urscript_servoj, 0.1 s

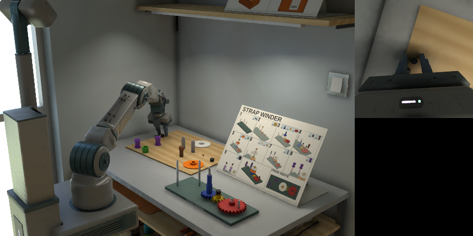R joints -29 63 15 50 -21 48 17, 690 438 26, 30 16 -94, 47 -88 0, 30. Torso joints 486. Base. Camera -577 -1307 793, 59 75 -30, 79 -62 -1
servoj([-0.5118, 1.1042, 0.2672, 0.8798, -0.3666, 0.8465, 0.3023])
rq_move(186)
set_torso([0.486])
set_base([0.000, 0.000, 0.0000])

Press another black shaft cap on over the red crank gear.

servoj([-0.5112, 1.0999, 0.2665, 0.8895, -0.3670, 0.8416, 0.3044])
rq_move(255)
